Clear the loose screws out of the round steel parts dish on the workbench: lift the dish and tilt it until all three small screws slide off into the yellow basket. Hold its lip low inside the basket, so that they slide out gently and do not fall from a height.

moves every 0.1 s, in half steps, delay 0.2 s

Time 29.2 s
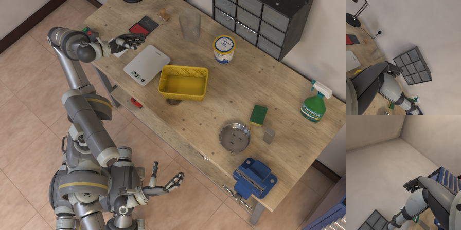C563 R464807347544484588587486454080t513490603i518589604m503590605r489590602l476588586e405872265 L437784468598497480480457412081t513510603i518411604m503411605r489410602l476412586e341814502

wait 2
L503506500493504500500
L510512500484510502500e503512510
L517518502477514502500e502518513
L521524502467520502500e507528520
L525528496454526502500e513538528
L528530494442530503500e515544531
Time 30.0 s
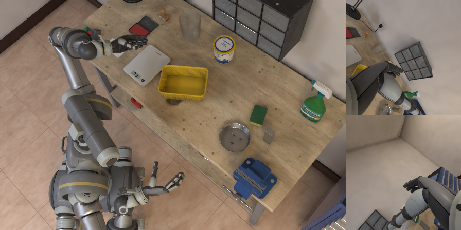C563 R464807347544484588587486454080t513490603i518589604m503590605r489590602l476588586e405872265 L439787467596495474475448419081t513510603i518411604m503411605r489410602l476412586e342816504

L530528490432536503500e522550533
L531522485421538501500e529556536
L532514483412540503500e536562535
L535506487404542504500e544566532
L538496491395542506500e553570531
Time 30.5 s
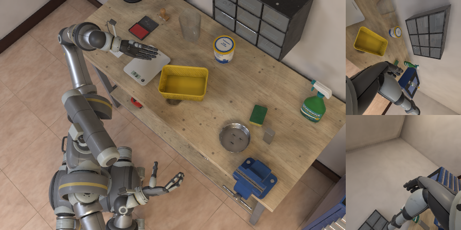C563 R464807347544484588588486454080t513490603i518589604m503590605r489590602l476588586e405872265 L446793464585474454459413472081t513510603i518411604m503410605r489410602l476412586e347829513

L543490498387540509500e562572526
L552488509382538516500e568572521
L568494517380534522500e578568514
L584506522379532528500e586566508
L600524523380528537500e589558499
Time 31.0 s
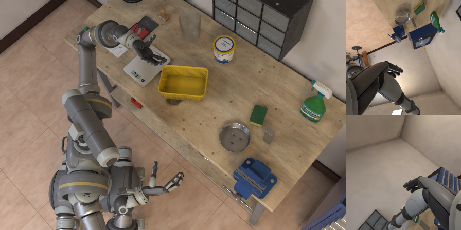C563 R464807347544484588587486454080t513490603i518589604m503590605r489590602l476588586e405872265 L458791464573437473474438574081t513510603i518411604m503410605r489410602l476412586e363848521

L614546515385524546500
L622570496392522553500e594542482
L628600474401518561500e598538474
L624620452414512569500
L607634430427508572500
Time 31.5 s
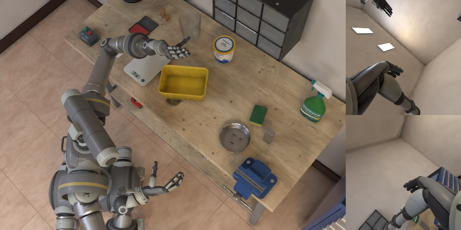C563 R464807347544484588587486453080t513490603i518589604m503590605r489590602l476588586e404871265 L487802470593465515501541591081t513510603i518411604m503410605r489410602l476412586e388863520

L586642414438504574500e582510459
L564648405451502574500e573500458
L540642403465500571500e568498457
L520638406476498568500e563496458
L503624413484496562500e556492458
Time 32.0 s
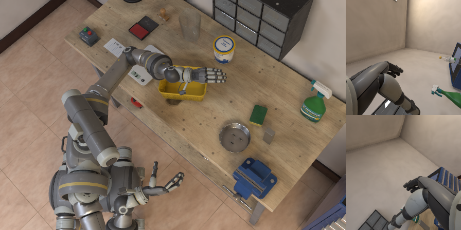C563 R464807347544484588587486453080t513490603i518589604m503590605r489590602l476588586e404871265 L515841450591542508460579547081t513510603i518411604m503410605r489410602l476412586e412868509

L489606426492496556500e547490460
L480588440497494547500e538488464
L478574454501494539500e530488470
L481558467503496530500e525492476
L485538476503498520500e518494484
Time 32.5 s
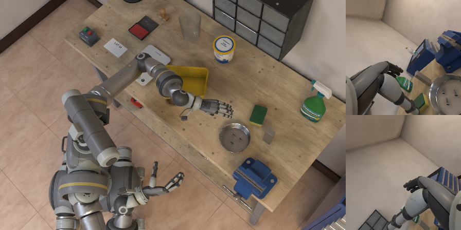C563 R464807347544484588587486453080t513490603i518589604m503590605r489590602l476588586e405871265 L514875427554584502420550534081t513510603i518411604m503410605r489410602l476412586e427866498

L490522487503498510500e510496490
L496506495501498504500
L499500498
L500500500
hold
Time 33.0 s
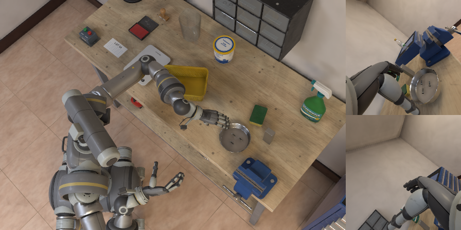C563 R464807347544484588587486454080t513490603i518589604m503590605r489590602l476588586e405872265 L510885421538592505412535532081t513510603i518411604m503410605r489410602l476412586e431865494

L500500500t500499500i500501500m500501500r500501500l500501500
L500510497t500496501i500504501m500505500r500505500l500503502
L502524493t500493501i500507501m500508500r500508500l500505503
L506532491t500490501i500509501m500510500r500510500l500507504
L507534492500498500500t500489500i500511500m500511500r500511500l500507504
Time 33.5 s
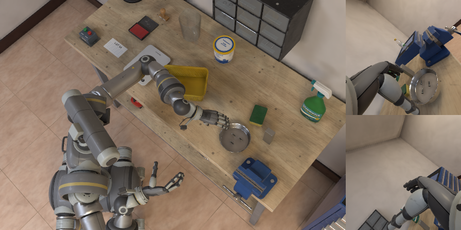C563 R464807347544484588587486454080t513490603i518589604m503590605r489590602l476588586e405872265 L510886421538592505412535532081t513509604i518413605m503412605r490411602l477413586e431865494

L505532494t500489500i500511500m500511500r500511500l500508503
L504532492500498500500t500489500i500511500m500511500r500511500l500509502
L506532491500498500500t500489500i500511500m500511500r500511500l500510501
L505534494500498500500t500488500i500511500m500512500r500511500l500511500
L505534496500498500500t500489500i500511500m500512500r500511500l500511500
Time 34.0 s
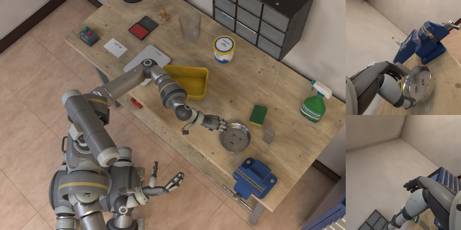C563 R464807347544484588587486454080t513490603i518589604m503590605r489590602l476588586e405872265 L511895419538592505412535531053t513494604i518428605m503428605r490428602l477425591e432870492

L505534496500496500500t500491500i500505500m500505500r500505500l500506500e504510492
L506532495t500497500i500505500m500505500r500505500l500506500
L508530497500498500500t500497500
L506534498t500496499i500505499m500503499
L507534500t499500500i500501500m500501500
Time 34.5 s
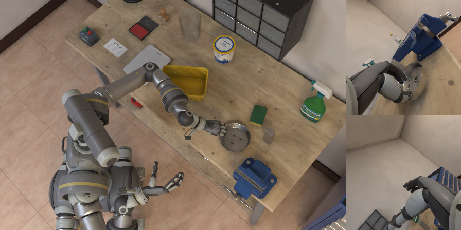C563 R464807347544484588587486454080t513490603i518589604m503590605r489590602l476588586e405872265 L513905417538592506411535529026t513480605i518441606m503441605r490440602l477438592e433874489

L507532500t500499500
L504530499
L502518499
hold
L500500500
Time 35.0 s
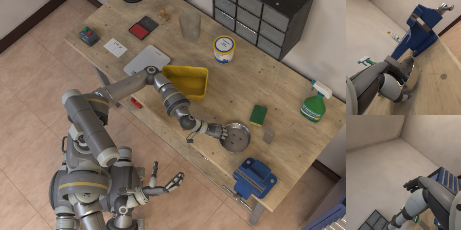C563 R464807347544484588587486454080t513490603i518589604m503590605r489590602l476588586e405872265 L515914417538592506410534528022t512478604i518444605m503443605r490443602l477441591e433879488

hold
Lt500499500i500502500m500501500r500501500l500501500
Lt500496500i500505500m500505500r500505500l500505500
Lt500495500i500506500
Li500506500m500505500r500505500l500505500
Lt500496500i500506500m500505500r500505500l500505500
Lt500496500i500506500m500505500r500505500l500505500
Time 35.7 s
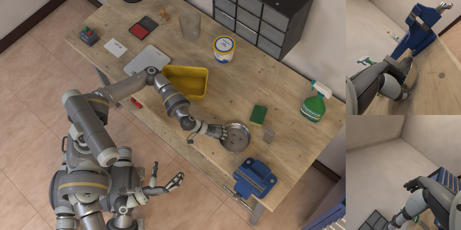C563 R464807347544484588587486454080t513490603i518589604m503590605r489590602l476588586e405872265 L515914417538592506411534528013t513474604i518448606m503448605r490447602l477445592e433880488

Lt500496500i500506500m500505500r500505500l500505500
Lt500495500i500506500m500506500r500505500l500505500
Lt500501500m500506500r500505500l500505500
Lt500493498i500505498m500501499r500507500l500507500
Lt502481492i499509495m500502497
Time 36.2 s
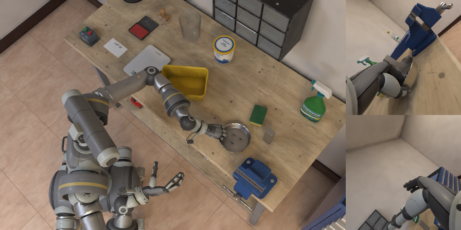C563 R464807347544484588587486454080t513490603i518589604m503590605r489590602l476588586e405872265 L515914417538592506411534528002t513470605i518456606m503455606r490454602l477452592e433880488

Lt503475488i499511494m500503496
Lt502481493i499508496m500502499l501502500
L500490500504502495500t502480491i499511494m500501499r501504498
L500480500505506486500t502477489i498514493m500502499r501505497
L497474500506512481500t502474487i498516492m501504498r501506497l501503499
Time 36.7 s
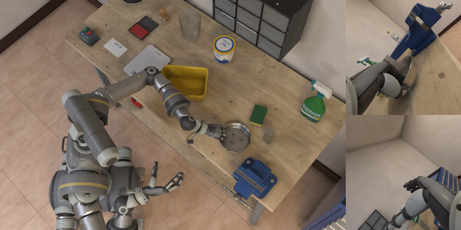C563 R464807347544484588587486454080t513490603i518589604m503590605r489590602l476588586e405872265 L515914417538592507411535529000t514468604i519456605m503458603r489459603l477457592e433880488

L496472501508516477500t502472485i497518491
L494456505506512478500t503470483i500521489m501506497l501503499e486486521
L490434507504506482500e490474520
L478422517502492489500t501470483e492470519
L463426530499476496500e492472516
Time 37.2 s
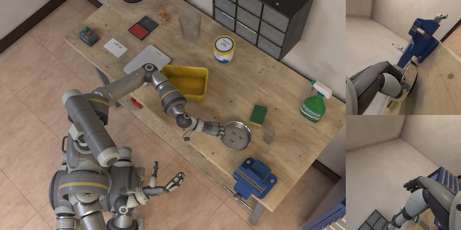C563 R464807347544484588587486454080t513490603i518589604m503590605r489590602l476588586e405872265 L514905418555583507422548540000t515466604i518456605m504458603r489460602l477459592e431878491

L456438538497466500500e492476513
L454454539495464504500
L457466542493466508500
L458476544492470509500
L464482539492476509500
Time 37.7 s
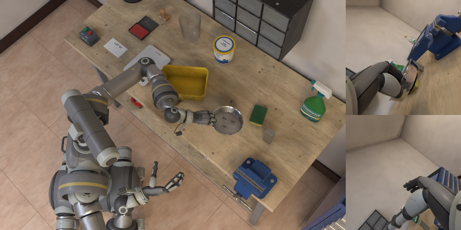C563 R464807347544484588587486454080t513490603i518589604m503590605r489590602l476588586e405871265 L503888427552583519415549518000t515467604i518456605m505458603r489460602l477460592e428871496

L471486531492482506500t500471483m500506496r502506497
L483492518495488504500
hold
hold
Lt499471484i498520490l501500500
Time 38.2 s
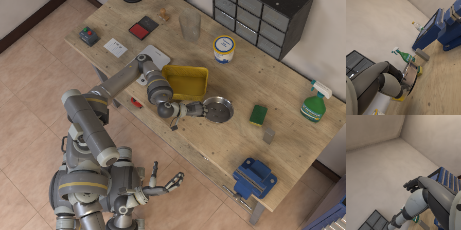C563 R464807347544484588587486454080t513490603i518589604m503590605r489590602l476588586e404872265 L496885435543588521410544500000t515466603i518456605m505458603r490460602l477460592e425869499

L498498501
L490494510498496501500
L480490523494488505500
L469484538489482508500e482484519
L461478549487478512500e475480526
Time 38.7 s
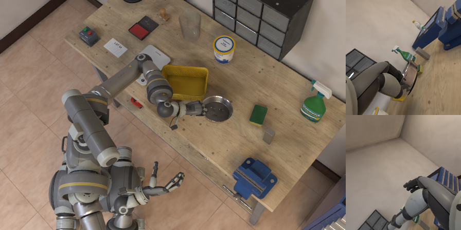C563 R464807347544484588587486454080t513490603i518589604m503590605r489590602l476588586e405872265 L495884436542588521410543498000t515466603i517456605m505458603r490460602l477459592e425869499

L459476555484474515500e469482528
L457478557481474514500t498472484m499507495l501501499e463484530
L459478558481476514500e457484532
L460480560479476516500
L463482560476476515500
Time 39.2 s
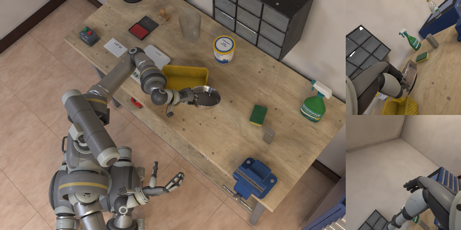C563 R464807347544484588587486454080t513490603i518589604m503590605r489590602l476588586e405872265 L483879451525596514409528470000t515466603i517456605m505458603r490460602l477460591e417865506

L464484562476478515500
L465484561478478514500
L465486561478478514500
L467492559476478515500
L470496560476478515500
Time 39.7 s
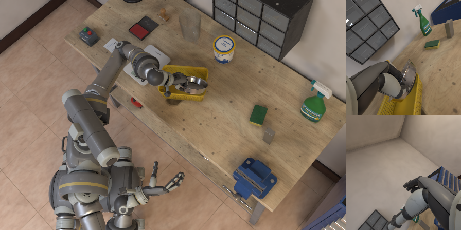C563 R464807347544484588588486454080t513490603i518589604m503590605r489590602l476588586e405872265 L473875466511599497414507449000t515466603i517456606m505458603r490461602l478460591e403862515

L475500554476478515500
L483506545478478517500
L497516530478480517500t497473485i498521489m499507495
L509526516476480515500
L511532512474482515500
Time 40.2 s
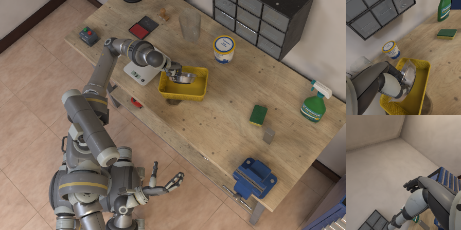C563 R464807347544484588587486454080t513490603i518589604m503590605r489590602l476588586e405872265 L465876481497596472430478432000t515466603i517456606m505458603r490461602l478460591e389860519

L510532510472486513500
L507526512472490509500i497520489m498508495l499500500
L505518514470494507500
L505506516474498505500
L505496516475500504500
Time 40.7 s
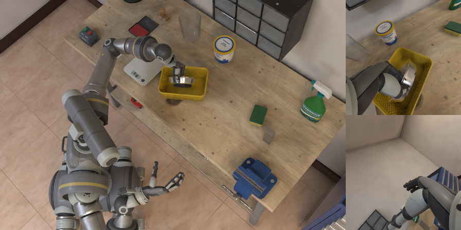C563 R464807347544484588587486454080t513490603i518589604m503590605r489590602l476588586e405872265 L467884483492584447443452433000t515466603i518456606m506459602r490461602l477460591e388862520

L503490518478500504500
L502490519480500503500
L502492519480500503500i497520490l501500500
L502494516480500503500
L502494516480500503500
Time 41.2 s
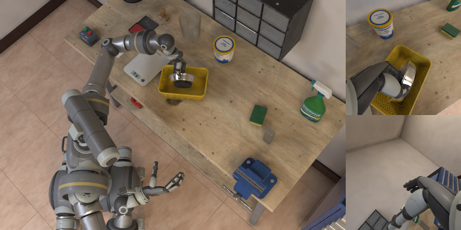C563 R464807347544484588587486454080t513490603i518589604m503590605r489590602l476588586e405872265 L468882487489569429445436446000t515466603i518456606m506459602r490461602l477460591e385862520

L503494518480500503500
L503496518480500503500
L502498516481500504500
L502498516481500504500
L502498516480500503500
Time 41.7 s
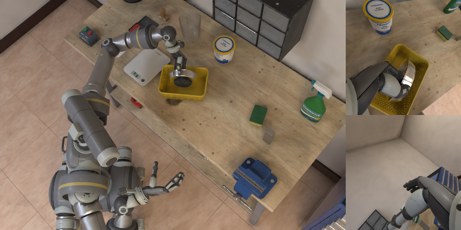C563 R464807347544484588587486454080t513490603i518589604m503590605r489590602l476588586e405872265 L469881492487554417448425460000t515466603i518456606m506459602r490462602l478460591e385862520

L502498516480500503500
L502500516481500504500t496473486i497520489e506500498
L502500516481500504500e509498498
L502500516480500503500
L502502513478500504500
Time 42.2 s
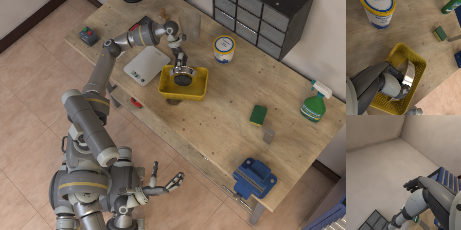C563 R464807347544484588587486454080t513490603i518589604m503590605r489590602l476588586e405872265 L469880496485536408451417475000t514467604i518456606m506459602r491462601l478460591e387863520

L502502513479500506500t497471484i497518490r500503498
L502502513481500504500
L501502514482500503500
L502502509487500502500
Li497517491
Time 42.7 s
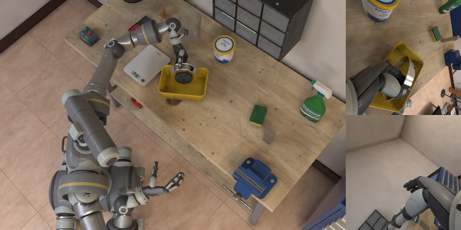C563 R464807347544484588587486454080t513490603i518589604m503590605r489590602l476588586e405872265 L470880499484519403454412491000t514468604i519457605m506459602r490462601l478460591e390865519

hold
hold
L498496497508500497500
L497492492516500495500
L496482491524502492500
